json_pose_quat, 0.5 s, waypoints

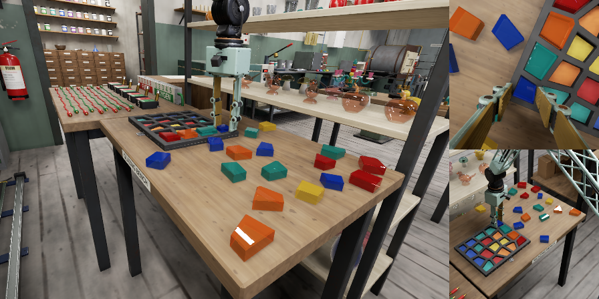R 873 -15 847, 3 1 -100, -28 96 0, 54. Camera 384 -637 1073, 58 72 -38, 80 -60 6
{"arm": {"position": [0.873, -0.015, 0.847], "rotation": [0.013, -0.140, 0.990, 0.001], "gripper": 0.054}}

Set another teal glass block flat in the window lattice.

{"arm": {"position": [0.887, -0.036, 0.879], "rotation": [0.015, -0.084, 0.996, 0.000], "gripper": 0.061}}
